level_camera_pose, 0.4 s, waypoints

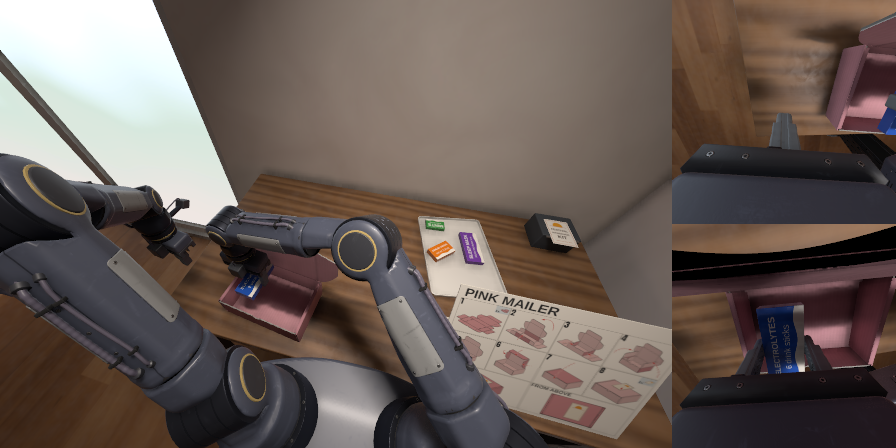R -228 622 337, 0 100 0, 93 0 -36, 54. L -426 595 377, 0 100 0, 93 0 -37, 0. Base. Head 11 49. Camera 742, 0 76 65, 100 0 0
R443655334500600500593500464054 L393649344500600500593500463000 B500500500 E500500

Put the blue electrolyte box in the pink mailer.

R444664334500600500593500463052 L393649344499600500593501464003 E499500
